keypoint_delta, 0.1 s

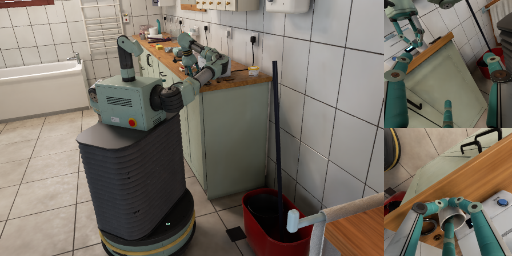R -24 462 1792, 14 95 28, 64 -30 70, 4, tips 0 -9 145, 9 4 146, -9 9 146. L -221 553 1754, 97 7 -23, -23 3 -97, 142, tips 0 82 147, 71 -41 147, -71 -41 147. Camera 1318, -3 41 91, 100 6 0

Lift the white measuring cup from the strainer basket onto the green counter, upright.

R499483496492505492510496512t500491501i507504500m493502500 L499500499501500501501499501
